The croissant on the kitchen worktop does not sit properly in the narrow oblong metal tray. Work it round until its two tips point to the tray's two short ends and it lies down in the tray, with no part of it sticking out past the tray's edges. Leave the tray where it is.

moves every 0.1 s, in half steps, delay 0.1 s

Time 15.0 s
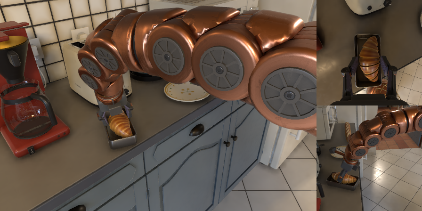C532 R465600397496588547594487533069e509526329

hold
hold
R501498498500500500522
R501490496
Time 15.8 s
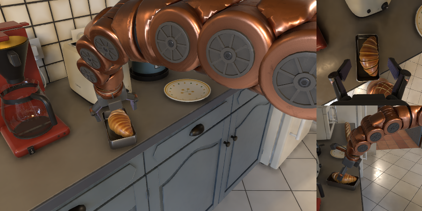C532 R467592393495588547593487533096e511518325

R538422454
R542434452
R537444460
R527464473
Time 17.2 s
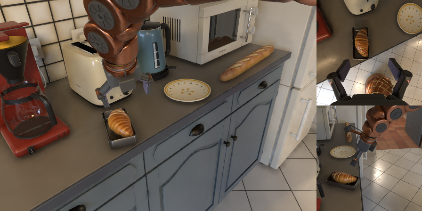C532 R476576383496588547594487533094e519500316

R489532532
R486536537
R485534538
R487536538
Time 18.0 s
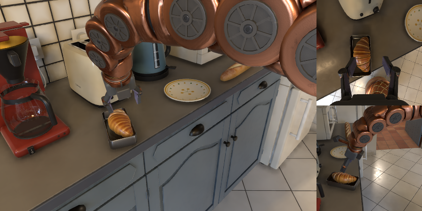C532 R471590398496589546594487533070e513519329

R494520515
R497518510
R496516502
R496512499
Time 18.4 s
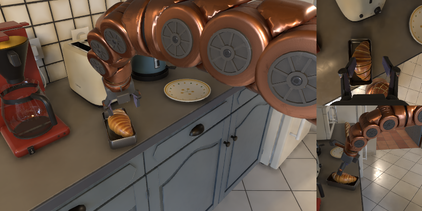C532 R470595401496589546593487533070e512523331

R494508498
R491510496
R489510495
R488508496
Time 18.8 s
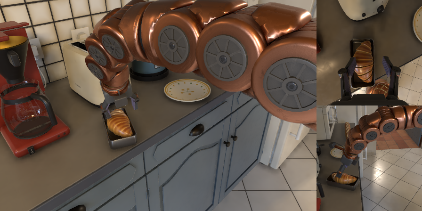C532 R468597401495588546594488533070e511525330

R490504497
R494504498
hold
hold
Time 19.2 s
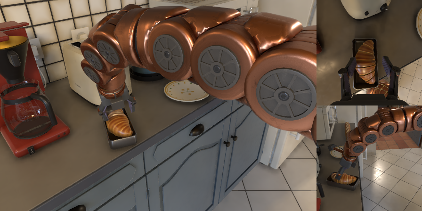C532 R466598400496588547594487533070e509526330

hold
hold
hold
R503502500
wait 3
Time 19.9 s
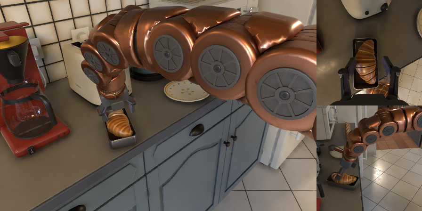C532 R466598400495588547594488533070e510526330

R501490496501500498526
R501476491
R509454481500500500500
R517436473
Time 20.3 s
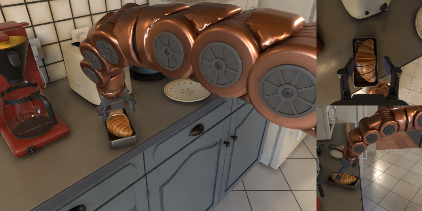C532 R466595398496588547593487533080e510522328

R529424460
R540424452
R541430453
R537444460
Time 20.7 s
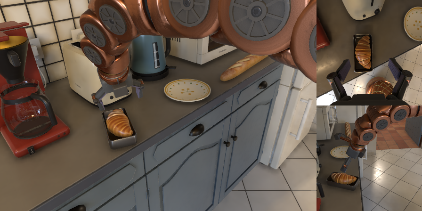C532 R473580390495588548593487533096e518504320

R526466472
R516478485
hold
R502498497
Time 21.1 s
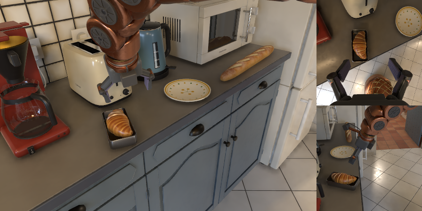C532 R478574385495588547594487533096e521498316

hold
hold
hold
hold
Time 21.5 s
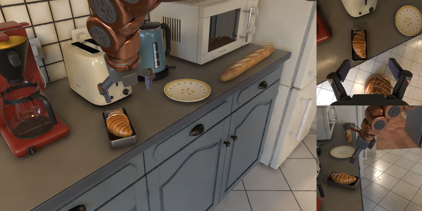C532 R478574385496588547594487533096e521498316

hold
hold
hold
hold
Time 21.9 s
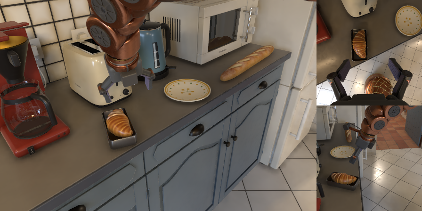C532 R478574385496588547593487533096e521498316

done
